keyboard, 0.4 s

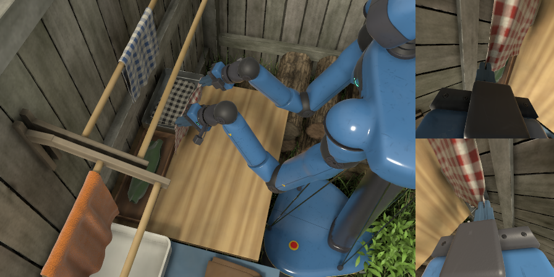R -68 1131 961, -71 63 32, -58 -77 26, 2. L -150 1129 781, -71 63 31, 58 77 -25, 2. Base. Camera 1423, -4 85 53, 100 5 0

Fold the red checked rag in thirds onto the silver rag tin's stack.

R> s1 x1 L> s1 x2 B -2 3 0.1
